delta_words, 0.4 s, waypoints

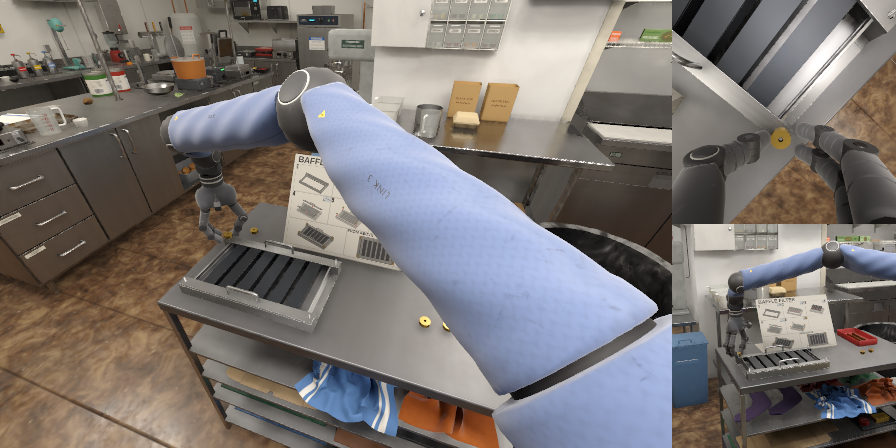R -351 570 748, 0 100 0, -95 0 -32, 31, tips 0 -28 177, 15 24 178, -15 25 178. Head -9 35. Camera 634, 0 58 81, 100 0 0

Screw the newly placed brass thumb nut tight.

R right 1 ccw 49 close 1t500501500i500500500m500500500
